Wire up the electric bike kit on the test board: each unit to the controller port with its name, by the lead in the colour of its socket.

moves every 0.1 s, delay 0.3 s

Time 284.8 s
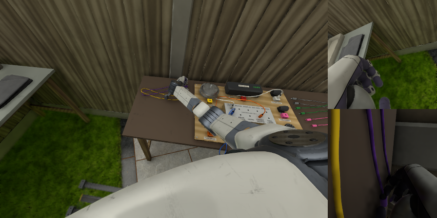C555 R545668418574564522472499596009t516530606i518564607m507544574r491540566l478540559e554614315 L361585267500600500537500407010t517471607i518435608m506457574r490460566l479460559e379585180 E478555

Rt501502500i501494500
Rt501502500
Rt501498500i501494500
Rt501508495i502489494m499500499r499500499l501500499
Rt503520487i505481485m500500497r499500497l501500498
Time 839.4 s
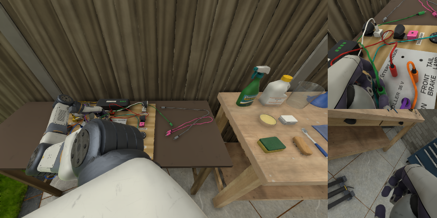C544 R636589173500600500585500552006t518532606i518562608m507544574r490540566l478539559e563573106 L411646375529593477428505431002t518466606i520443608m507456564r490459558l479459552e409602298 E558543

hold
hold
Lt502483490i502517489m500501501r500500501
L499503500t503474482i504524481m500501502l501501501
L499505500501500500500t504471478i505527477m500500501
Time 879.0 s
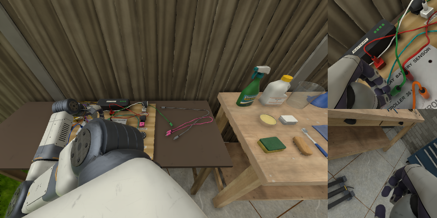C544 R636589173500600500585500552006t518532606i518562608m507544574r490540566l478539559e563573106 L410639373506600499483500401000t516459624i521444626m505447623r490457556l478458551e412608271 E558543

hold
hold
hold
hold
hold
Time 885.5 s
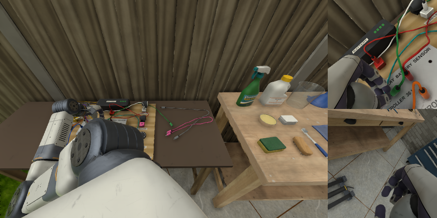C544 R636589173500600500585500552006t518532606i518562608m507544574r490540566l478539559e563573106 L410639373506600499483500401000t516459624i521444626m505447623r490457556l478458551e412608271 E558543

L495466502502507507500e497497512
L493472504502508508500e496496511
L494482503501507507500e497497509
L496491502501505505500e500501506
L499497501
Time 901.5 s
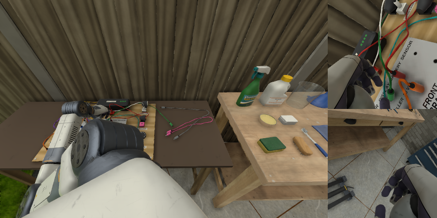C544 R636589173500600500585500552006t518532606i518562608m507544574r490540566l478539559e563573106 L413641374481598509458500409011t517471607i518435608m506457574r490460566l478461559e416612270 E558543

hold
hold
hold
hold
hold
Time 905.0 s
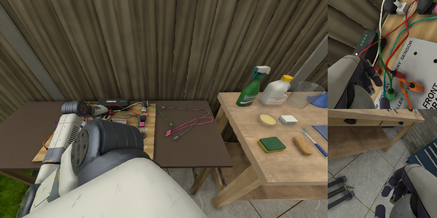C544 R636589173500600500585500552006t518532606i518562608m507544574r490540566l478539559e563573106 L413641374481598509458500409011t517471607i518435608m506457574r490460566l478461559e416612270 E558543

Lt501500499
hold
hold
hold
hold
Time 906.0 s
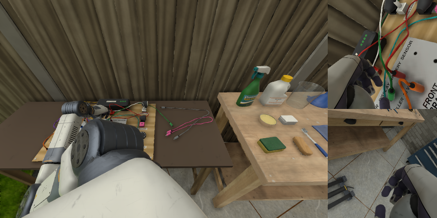C544 R636589173500600500585500552006t518532606i518562608m507544574r490540566l478539559e563573106 L413641374481598509458500409011t518471606i518435608m506457574r490460566l478461559e416612270 E558543

Lt500500501
hold
hold
hold
hold
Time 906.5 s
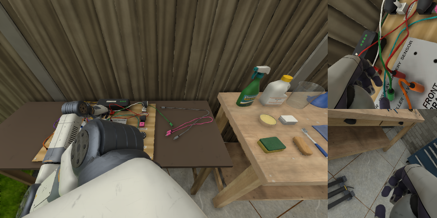C544 R636589173500600500585500552006t518532606i518562608m507544574r490540566l478539559e563573106 L413641374481598509458500409011t517471606i518435608m506457574r490460566l478461559e416612270 E558543

hold
hold
hold
Lt501500499
hold
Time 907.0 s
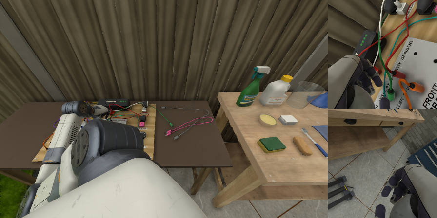C544 R636589173500600500585500552006t518532606i518562608m507544574r490540566l478539559e563573106 L413641374481598509458500409011t517471607i518435608m506457574r490460566l478461559e416612270 E558543

hold
hold
L500500500
hold
hold
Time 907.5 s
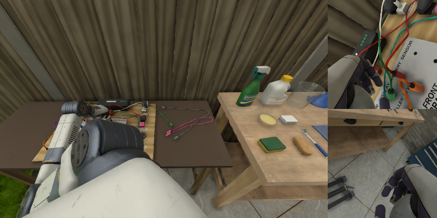C544 R636589173500600500585500552006t518532606i518562608m507544574r490540566l478539559e563573106 L413641374481598509458500409011t518471606i518435608m506457574r490460566l478461559e416612270 E558543

hold
Lt500500501
hold
hold
hold
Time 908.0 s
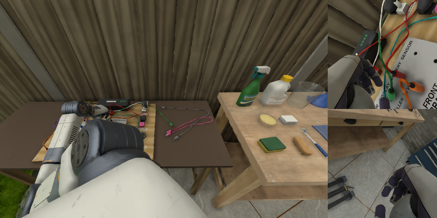C544 R636589173500600500585500552006t518532606i518562608m507544574r490540566l478539559e563573106 L413641374481598509458500409010t518471606i518435608m506457574r490460566l478461559e416612270 E558543

hold
hold
hold
hold
hold
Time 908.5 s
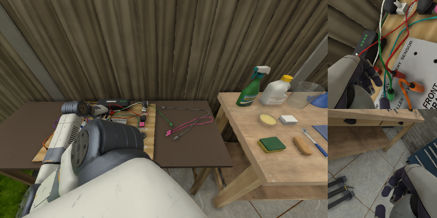C544 R636589173500600500585500552006t518532606i518562608m507544574r490540566l478539559e563573106 L413641374481598509458500409011t517471607i518435608m506457574r490460566l478461559e416612270 E558543

hold
Lt501500499
hold
hold
hold
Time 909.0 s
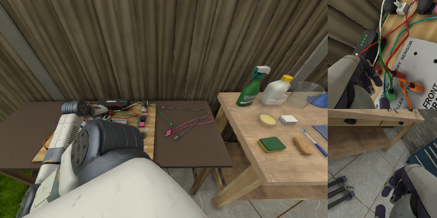C544 R636589173500600500585500552006t518532606i518562608m507544574r490540566l478539559e563573106 L413641374481598509458500409010t517471607i518435608m506457574r490460566l478461559e416612270 E558543

hold
hold
Lt500500501
hold
hold
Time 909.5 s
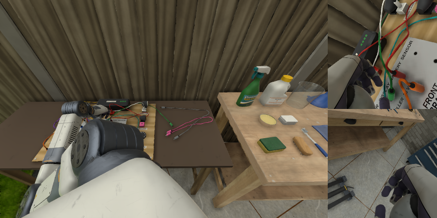C544 R636589173500600500585500552006t518532606i518562608m507544574r490540566l478539559e563573106 L413641374481598509458500409010t518471606i518435608m506457574r490460566l478461559e416612270 E558543

hold
hold
hold
hold
hold
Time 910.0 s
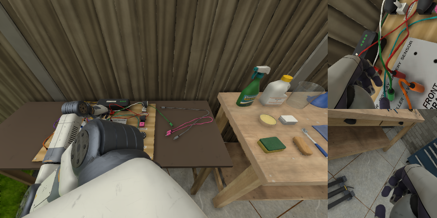C544 R636589173500600500585500552006t518532606i518562608m507544574r490540566l478539559e563573106 L413641374481598509458500409010t517471607i518435608m506457574r490460566l478461559e416612270 E558543

hold
L500500500497504500500
L500499500493509501500
L500498500491512501500
L500498501491512500500
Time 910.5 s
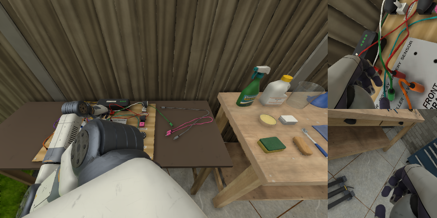C544 R636589173500600500585500552006t518532606i518562608m507544574r490540566l478539559e563573106 L413641374481598509458500409010t517471607i518435608m506457574r490460566l478461559e416612270 E558543

L501498501491512500500
L501498500491512500500
L501498500491511501500e495494520
L500498500491511501500e500500522
L501498501491512500500
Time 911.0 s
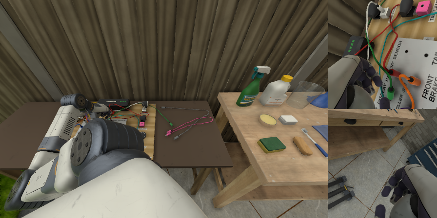C544 R636589173500600500585500552006t518532606i518562608m507544574r490540566l478539559e563573106 L414640374481598498441486420010t518471607i518435608m506457574r490460566l478461559e409606277 E558543

L501499501491511500500
L500504500494507500500
L500510499
L500513499
L500513500
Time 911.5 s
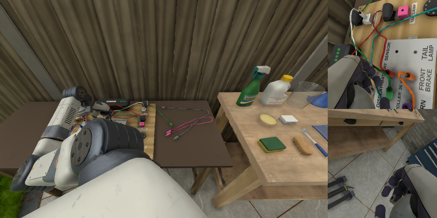C544 R636589173500600500585500552006t518532606i518562608m507544574r490540566l478539559e563573105 L414639373478597487428475436010t518471607i518435608m506457574r490460566l478461559e407602287 E558543

L500509501
Li500501500
hold
hold
hold
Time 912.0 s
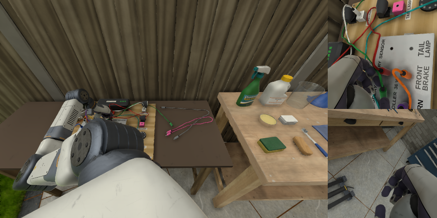C544 R636589173500600500585500552006t518532606i518562608m507544574r490540566l478539559e563573106 L414645373478597486427474436010t518471607i518435608m506457574r490460566l478461559e408603287 E558543

L499500500501496502500
L497501501503492504500
L496502501504490506500
L496503501504490506500
L497504501504490505500
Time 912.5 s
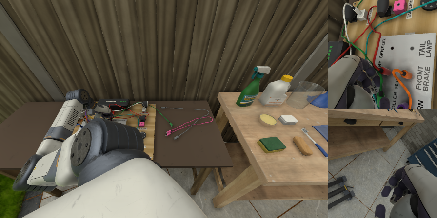C544 R636589173500600500585500552006t518532606i518562608m507544574r490540566l478539559e563573105 L414645373477596486430474434010t518471607i518436608m506457574r490460566l478461559e408603287 E558543

L497504502504491504500
L497504501503492503500
L498502501502494503500
L499501501502496502500
hold
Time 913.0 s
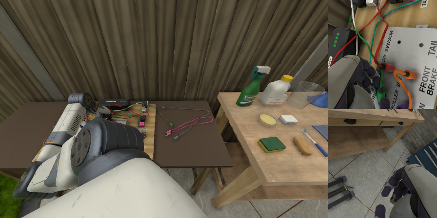C544 R636589173500600500585500552006t518532606i518562608m507544574r490540566l478539559e563573106 L411646374471595488444474422010t518471607i518436608m506457574r490460566l478461559e410606283 E558543

L500501500500500500500
hold
hold
L498500500
L497500500
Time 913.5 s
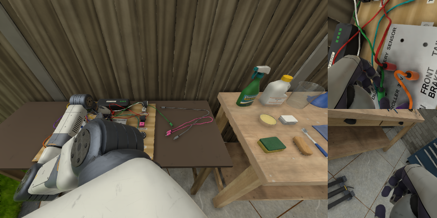C544 R636589173500600500585500552006t518532606i518562608m507544574r490540566l478539559e563573106 L411647375470595489448474419010t518471607i518436608m506457574r490460566l478461559e410607282 E558543

hold
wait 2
Lt500495500i500505500
hold
Li501505500
Li501505500
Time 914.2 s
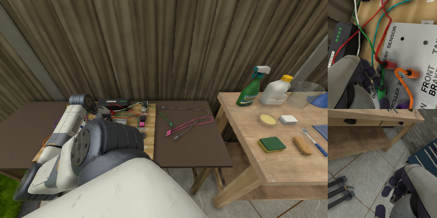C544 R636589173500600500585500552006t518532606i518562608m507544574r490540566l478539559e563573106 L410647375470595489448474419010t518471607i518436608m506457574r490460566l478461559e410607282 E558543

Lt500498500i501505500
Lt500500498i500502498m500500499r500500499
Lt501495496i501505496m500500497r500500497l501500498
Lt502490493i502509493
Lt502489494i502509495m500500497r500500497l501499497
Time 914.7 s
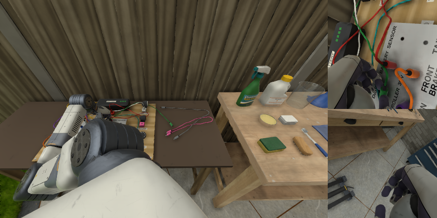C544 R636589173500600500585500552006t518532606i518562608m507544574r490540566l478539559e563573106 L410647375470595489448474419002t518467607i519442609m506457574r490460566l478461559e410607282 E558543

Lt501488494i502511494m500500497r500500497
Lm500500497r500500497l500500498
Li500512494m500500497r500500497l500500498
Lm500500497r500500497l500500498
hold
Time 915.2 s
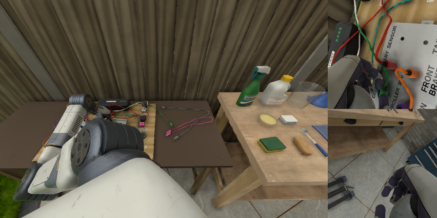C544 R636589173500600500585500552006t518532606i518562608m507544574r490540566l478539559e563573106 L410647375470595489448474419001t518466606i521443607m506457570r490460562l479460556e410607282 E558543

Lm500500497r500499498l500499498
Lt502491495i499509494
Lt500497498i499503498m500500501r499500500l501500500
Lt500501500i501499500r500501501l500501501
Lt500503500i501497500
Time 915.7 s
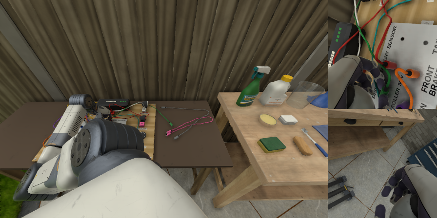C544 R636589173500600500585500552006t518532606i518562608m507544574r490540566l478539559e563573106 L410647375470595489448474419001t517466606i522443608m506457566r490460559l479460553e410607282 E558543

Lt500506501i501495500
Lt500504500
Lt500501500i499496500m500500503r500500502l500500502
Li498498500m500500505r500500504l501501503
Lt500498500i497499500m500500505r500500503l501502503
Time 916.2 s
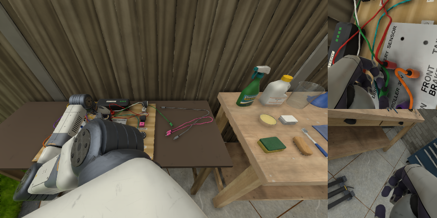C544 R636589173500600500585500552006t518532606i518562608m507544574r490540566l478539559e563573106 L410647375470595489448474419006t517469607i522440608m506457567r490460559l478460553e410607282 E558543

Lt500499500m500500504r500500502l501501503
L501501499i498500500r500500502
Lm500500502
Lr500500502l500500501
hold
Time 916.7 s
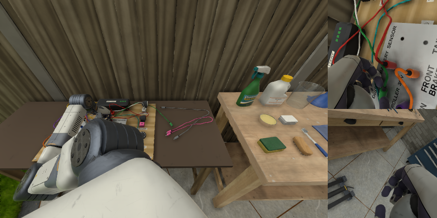C544 R636589173500600500585500552006t518532606i518562608m507544574r490540566l478539559e563573106 L410647375470595489448474419008t517470607i519437608m506457572r491461563l479462557e410607282 E558543

Lr499499501l500499501
Lr499499501
L500501500
L500502500
L500503500
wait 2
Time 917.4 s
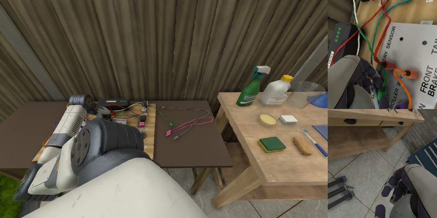C544 R636589173500600500585500552006t518532606i518562608m507544574r490540566l478539559e563573106 L411647374470595489448474419008t517469607i518437608m506457574r490460566l479461559e410607282 E558543

hold
Lt500495500i500505500
hold
Li501505500
Lt500502500i500501500
Lt501499498i501504498m500500499r500500499
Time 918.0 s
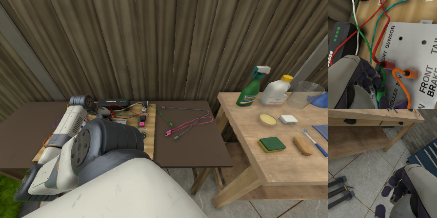C544 R636589173500600500585500552006t518532606i518562608m507544574r490540566l478539559e563573106 L411648374470595489448474419006t517469607i518438608m506457574r490460566l479461559e411607282 E558543

Lt501494496i501508496m500500497r500500497l500500498
Lt501490494i502510494l501500497
Lt501491495i502508495m500500497r500500497
Lt501490495i502510495m500500497r500500497l501499498
Lt501490496m500500497l500500498
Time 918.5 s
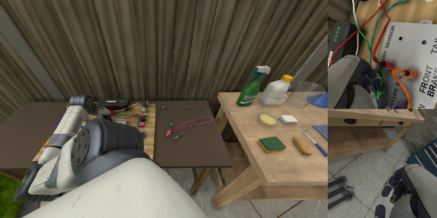C544 R636589173500600500585500552006t518532606i518562608m507544574r490540566l478539559e563573106 L411648374470595489448474419001t518466606i518442608m506457573r490460565l479461559e411607282 E558543

Lm500500497r500500497l500500498
Lm500500497l500500498
Lm500500497r500499497l500499498
hold
L500499500m500499498r500499498l500499498
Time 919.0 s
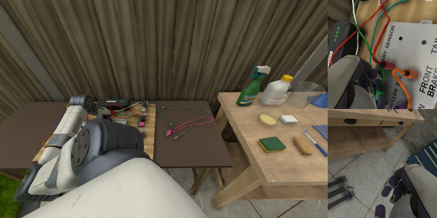C544 R636589173500600500585500552006t518532606i518562608m507544574r490540566l478539559e563573106 L411648374470595489448474419000t518465606i519443607m507457568r490460560l479460555e411607282 E558543

L500497500
L500495500499499497500
L500493500497498491500m500499498r500499499l500499499
L499493500495497485500
L499494501495497482500
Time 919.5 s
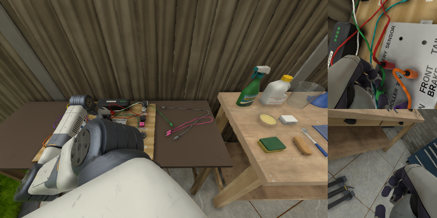C544 R636589173500600500585500552006t518532606i518562608m507544574r490540566l478539559e563573106 L411647374470595489448474419001t518465606i519443608m507456564r490459557l478459552e410607282 E558543

L499495501495496481500r500498499
L500496501495496481500
L500496501496497482500
L499497501496497482500
L499498501496496482500
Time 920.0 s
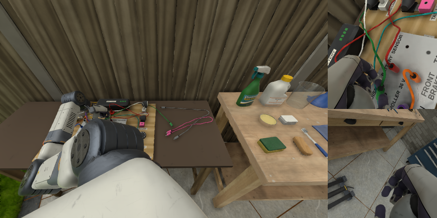C544 R636589173500600500585500552006t518532606i518562608m507544574r490540566l478539559e563573106 L411645374494598481446481418001t518465606i519443608m507455562r490458556l478458551e410607286 E558543

L498499501496496482500
L498500500496497482500
L498500500497497481500
L499501500497496481500
L499502500497496482500
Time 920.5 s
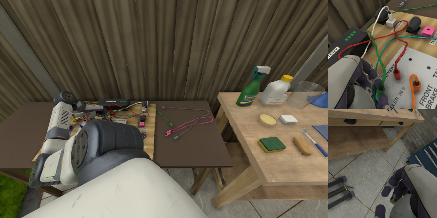C544 R636589173500600500585500552006t518532606i518562608m507544574r490540566l478539559e563573106 L412643374525593475447491416001t518465606i519443608m507455562r490456555l478458551e412607292 E558543

L498501500497497483500
L498502500497497483500
L499501500498497486500
hold
Lt501491496
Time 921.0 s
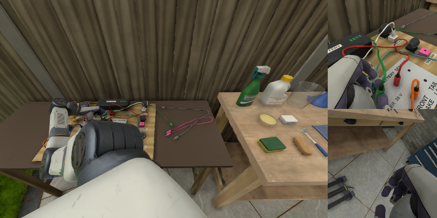C544 R636589173500600500585500552006t518532606i518562608m507544574r490540566l478539559e563573106 L413643374554579472451503413001t518465606i519443608m507455562r490456555l478458551e414608299 E558543

L500500500t501495498i501506497
Lt500496499i500505498
hold
hold
L500503500i501506497
